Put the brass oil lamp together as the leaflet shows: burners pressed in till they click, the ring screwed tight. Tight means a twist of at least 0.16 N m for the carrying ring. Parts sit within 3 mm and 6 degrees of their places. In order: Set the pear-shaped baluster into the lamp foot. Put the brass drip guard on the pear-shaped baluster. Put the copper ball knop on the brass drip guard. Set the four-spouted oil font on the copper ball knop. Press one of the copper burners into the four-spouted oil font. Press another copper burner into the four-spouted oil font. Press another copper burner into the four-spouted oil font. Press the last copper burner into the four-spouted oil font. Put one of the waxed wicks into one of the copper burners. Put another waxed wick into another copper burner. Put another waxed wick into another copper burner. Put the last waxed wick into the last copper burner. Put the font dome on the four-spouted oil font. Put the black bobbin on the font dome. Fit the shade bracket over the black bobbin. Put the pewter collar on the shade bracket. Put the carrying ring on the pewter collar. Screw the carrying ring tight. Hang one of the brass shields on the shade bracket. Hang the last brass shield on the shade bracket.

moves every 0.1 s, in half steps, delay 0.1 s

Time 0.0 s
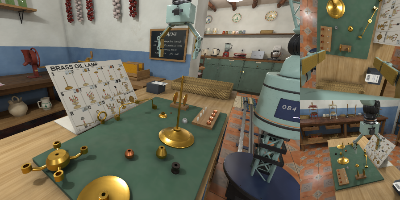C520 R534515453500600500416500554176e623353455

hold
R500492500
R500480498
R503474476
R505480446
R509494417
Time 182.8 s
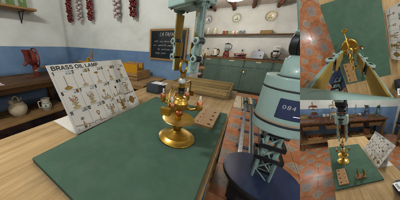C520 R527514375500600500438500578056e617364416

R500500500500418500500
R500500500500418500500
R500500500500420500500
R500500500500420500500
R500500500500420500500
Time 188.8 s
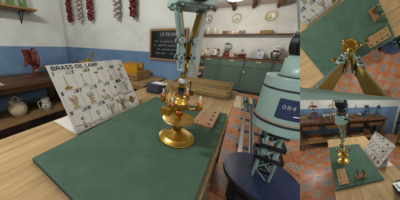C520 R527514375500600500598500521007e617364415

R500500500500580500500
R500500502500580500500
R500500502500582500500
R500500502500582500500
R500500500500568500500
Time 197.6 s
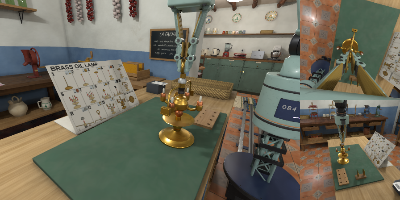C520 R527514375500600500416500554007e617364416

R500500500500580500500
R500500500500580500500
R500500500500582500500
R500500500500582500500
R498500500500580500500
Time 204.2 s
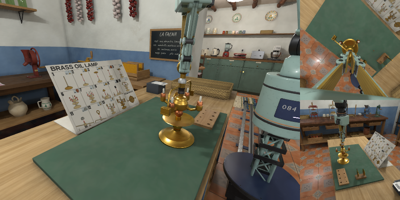C520 R527514375500600500509500600007e617364415

R500500500500584500500
R500500500500584500500
R500500500500582500500
R500500502500582500500
R500500502500584500500
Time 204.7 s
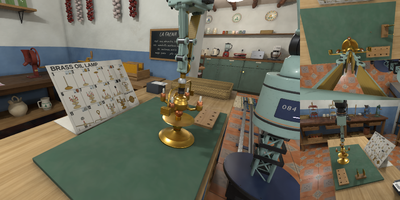C520 R527514375500600500576500565007e617364415

R500500500500584500500
R500500500500584500500
R500500500500584500500
R500500502500584500500
R500500502500566500500
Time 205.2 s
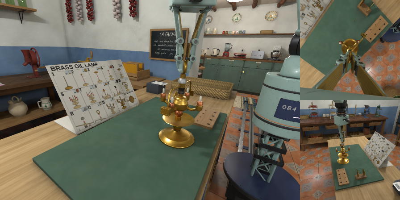C520 R527515375500600500600500492007e616364415

R500500500500536500500
hold
hold
R500500502500512500500
R500500502500526500500
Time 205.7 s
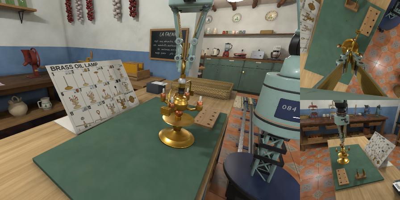C520 R527515375500600500595500469007e616364415

R500500500500532500500
R500500500500530500500
R500500500500522500500
R500500502500514500500
R500500502500510500500
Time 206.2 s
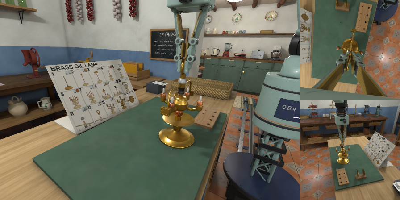C520 R527515375500600500586500448007e616365415

R500500500500510500500
R500500500500510500500
R500500500500510500500
R500500500500508500500
hold
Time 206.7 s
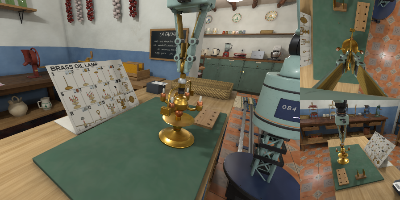C520 R527515375500600500583500444008e616365415

hold
R500500500500504500515
hold
hold
hold
hold
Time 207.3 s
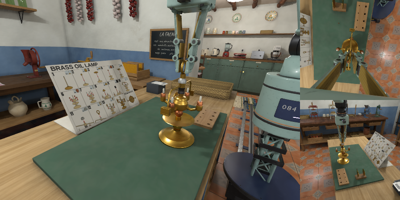C520 R527515375500600500582500443023e616365415

hold
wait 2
R500488502
R502472502
R509446511
R517432525
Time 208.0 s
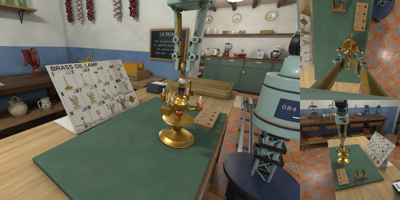C520 R527512375500600500581500442023e618363416

R531438551
R543464572
R538500590
R527528595
R515550595502498498500
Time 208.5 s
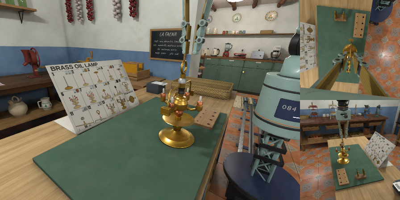C520 R534500387499600499581500442023e629353426

R510558592
R504562587502498498500
R500566587502498498497
R500566587
R502564587504498501496
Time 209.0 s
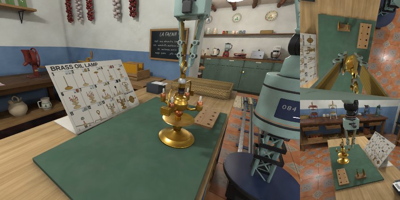C520 R537516414500600499583499444023e624354436

R502566587
R500566585502498500500
R500564587502498500500
R500564587
R502564585504498503500
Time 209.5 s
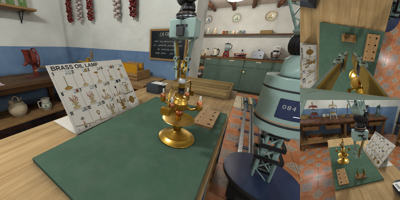C520 R537533437501600499584498445019e614360447

R501564579
R500558559
R501550536
R502536516
R499520504
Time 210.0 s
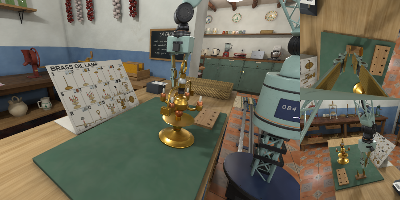C520 R538549454501600499584499446019e604367456

R500510500
R500502500502498500500
hold
hold
R498512498500502500500
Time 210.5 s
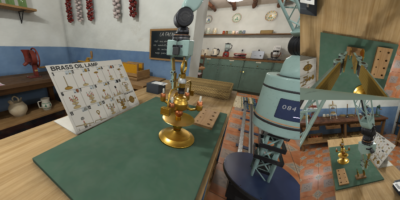C520 R538552455500600500585500447019e602369456

R499524496
R498534498500502500500
R500536498
R500534500
R500528500
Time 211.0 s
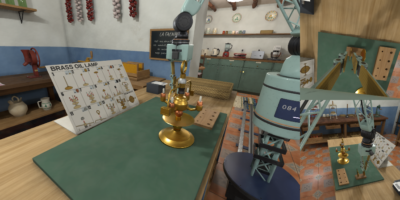C520 R537558454501600500584500445019e598373455

R502514500
hold
hold
R500498500500500500481
hold
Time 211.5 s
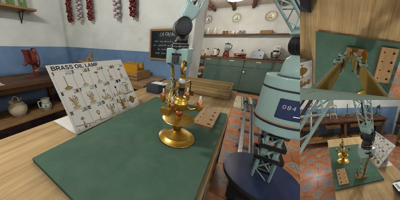C520 R537562454500600500584500445019e596375455

R500500500
hold
hold
hold
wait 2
R500488500
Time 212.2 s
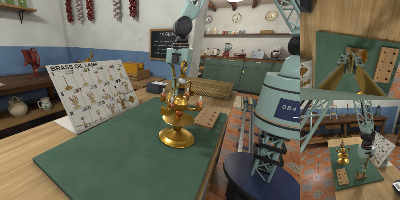C520 R537562454500600500584500445001e596375455

R500472500
R500456500
R498448498
R490438486
R480436469
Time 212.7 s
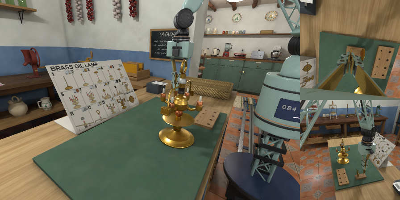C520 R537552454500600500584500445001e601370455

R461440446
R450450426
R443452415
R441452413
R441452417
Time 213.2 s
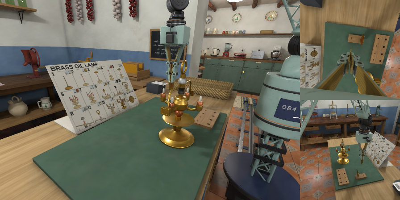C520 R526537437501600501584500445001e605367447

R443454415
R447454414498494502500
R450454410498486502500
R456452407498478502500
R467450405498468502500
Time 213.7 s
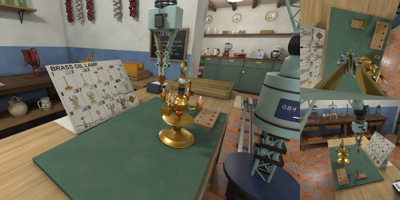C520 R512525414501600501587500451001e604369435

R477450402498456502500
R483452401496448501500
R493454404496442501500
R500456409496438501500
R506460414498436500500
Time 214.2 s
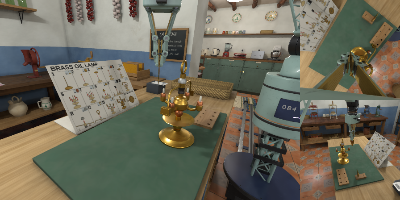C520 R508511389500600501600500494001e605371423

R507462416498436500500
R507464418498436500500
R509464420498436500500
R509470418498436500500
R509478418498436498500
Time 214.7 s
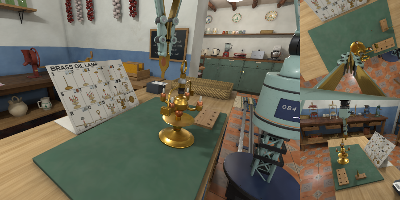C520 R510501367500600501586500551001e609371413

R509500420498438498500
R508526428498444500500
R504562454498464500500
R503582480498486502500
R498574498496498501500
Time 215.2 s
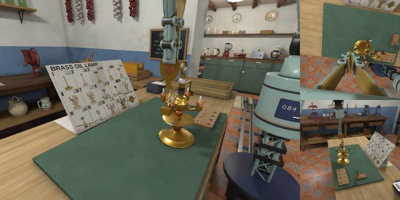C520 R512508350501600502554498584001e607377402

R501550504
R499524504
R500514502
R500506500
hold
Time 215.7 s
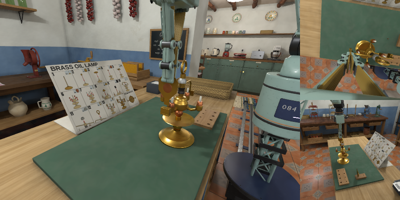C520 R512518350500600500554500584001e605381401

hold
hold
R500502500
R500506502
R499508504
R499510504
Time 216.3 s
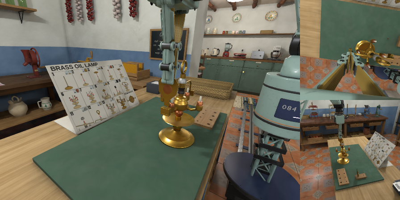C520 R512519350500600500554500584001e604381401

R500510502
R500510500
R500510500
R500510500
R500512500
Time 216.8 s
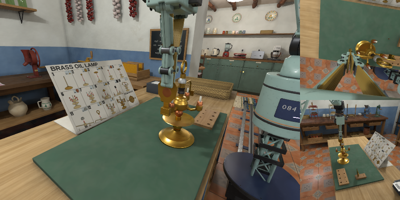C520 R512521351500600500554500584001e604382400

R500510500
R498510500
R498510502
R498508502
hold
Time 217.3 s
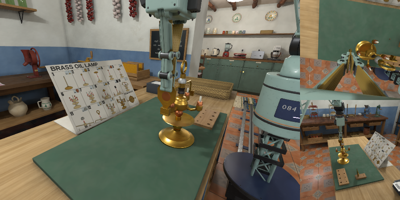C520 R511524351500600500554500584001e603383400

hold
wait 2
R502500500500500500514
R502500500500500500506
hold
hold
